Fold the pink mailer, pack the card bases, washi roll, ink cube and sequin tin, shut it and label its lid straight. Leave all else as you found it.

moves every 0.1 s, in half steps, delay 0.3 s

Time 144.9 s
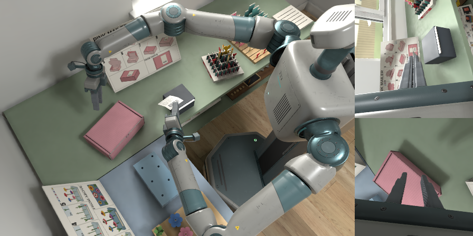C562 R420758405490596475503526597031e502686460 L501753403503533595528591468000e538727263

R559506523528404501500 L361500468501484502500
R552506520523418500500 L361500468501484502500
R540504515518438498497e499492492 L361502468501484502500
R524502508512462498497e500494489 L361504468498484501500
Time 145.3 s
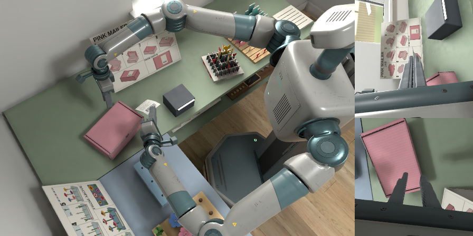C562 R430759409497599490446507584031e503683463 L477752397496532595531590470000e535729268

Re499496485 L366504470498486501500
L383502472500486500500
L407502478
L444502486498492501500
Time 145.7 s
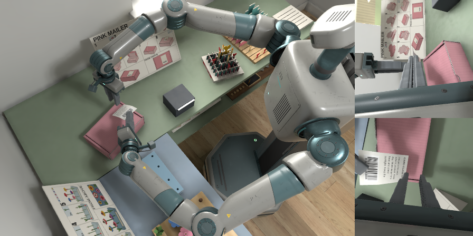C562 R436760411499600500419500559028e503680464 L449753391487532594533591474000e529729280

hold
hold
hold
hold
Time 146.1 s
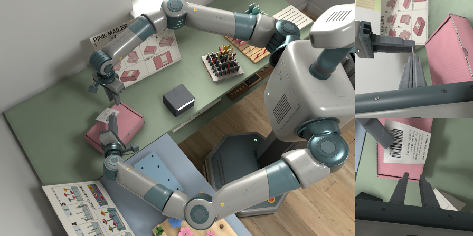C562 R436760411500600500419500559028e503680463 L437754388483532593534591475000e525728287

R503498501 L503514501
R501500497 L504532501
R497508480 L515542495
R491520457 L523540487
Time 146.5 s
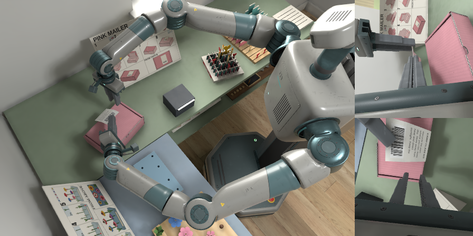C562 R436760411500600500419500559028e503680463 L436754388482533593534590475000e525727287

R485530435 L527538480
R483536425 L528538477
R483542423 L525540480
R484546431 L523542487
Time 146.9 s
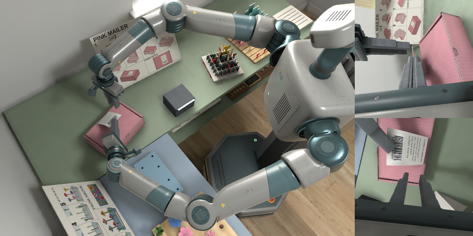C562 R435762407500600500419500559028e503681460 L438761387482533593534590475000e527731287

R489552453 L518544491
R496554476 L514542493
R500548494 L509528497
R502536499
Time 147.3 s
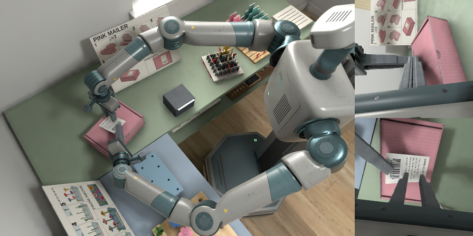C562 R432770394501600500419500559028e501688444 L442769383482533593534591475000e530736283

hold
hold
R503510501 L503492501
hold
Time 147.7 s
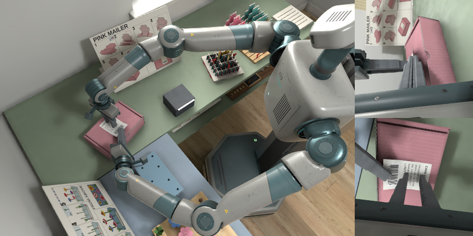C562 R431777392500600500419500559028e501693439 L443774383482533593535590474000e532739283

hold
L503486501503500501514
L503480501
hold
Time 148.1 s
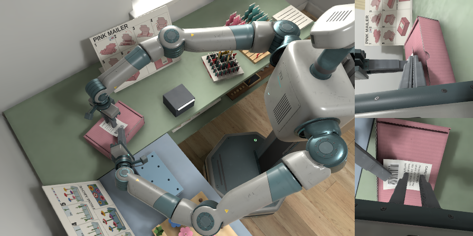C562 R431778392501600500419501559028e501694439 L443774383482534592535590474000e532739284

L509492497
L522496484
L536496470
L536482447
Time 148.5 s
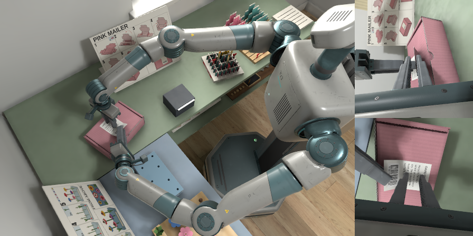C562 R431778392500600500419500559028e501694439 L444772383482533593535590475014e532738283

R503504503 L526466425
R506488500 L503448408
R513472495 L484436397
R530470483 L473426395
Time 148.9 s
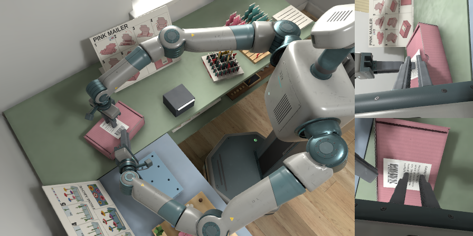C562 R431778392500600501419499559028e501694438 L449770376481533593534590475014e535738276

R544478474 L471422396
R544500474 L476434411
R533514480 L479448429501502502540
R520524491 L487468458500502500540
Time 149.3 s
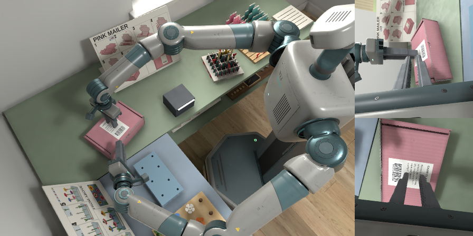C562 R434775390500600500419500559028e501691441 L446759358482532593535590475014e538732266

R510524498 L494484483500500500540
R505516502 L501494497500500500510
R503502501 L503496503
R503478501
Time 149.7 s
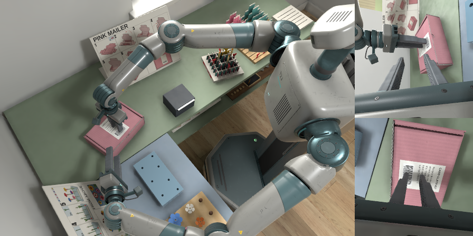C562 R439778386500600501419500559028e501691442 L442751346482532593534591475054e537726263

R505452502500500500504
R513422512
R527408527500500500512
R547412549
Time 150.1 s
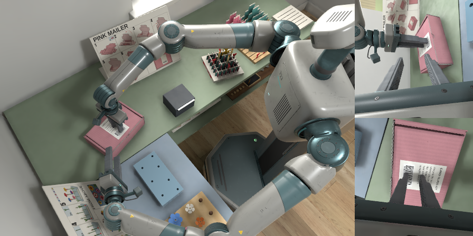C562 R439777386500600501419500559028e501691442 L442751346482532593534591475054e537726263

R566424570499500498508
R579434582e525444615
R583438587499500498508
R585438586499500498500
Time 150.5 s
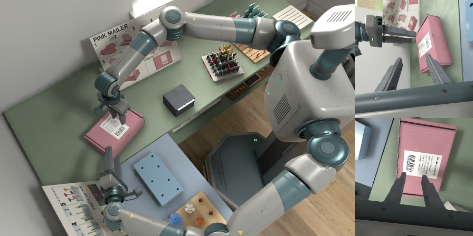C562 R444762391499600501419499559048e501682451 L442751346482532593534591475060e537726263

R584440584499500498504
R573448573
R558460560
R536476536
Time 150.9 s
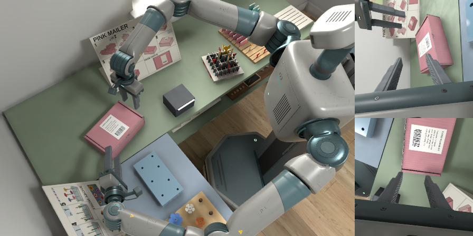C562 R458751406499600500419499559060e507672472 L442751347482532593534591475060e537726263

hold
hold
R503500501
hold
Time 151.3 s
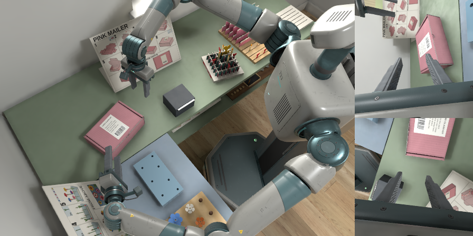C562 R466745415499600500419499559060e513667486 L442751347482532593534591475060e537726263

hold
hold
hold
hold
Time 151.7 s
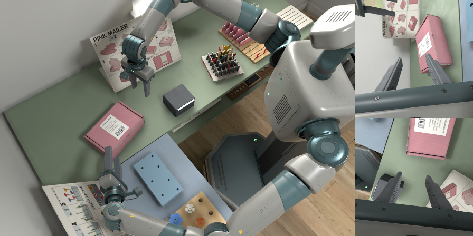C562 R467745415500600500419500559060e513667487 L442751347482532593534591475060e537726263

hold
hold
hold
hold
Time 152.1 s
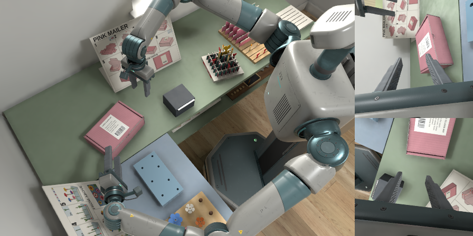C562 R467745415500600500419500559060e513667487 L442751347482532593534591475060e537726263

hold
hold
hold
hold
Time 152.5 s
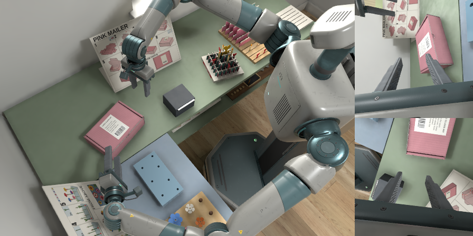C562 R467745415500600500419500559060e513667487 L442751347482532593534591475060e537726263

done
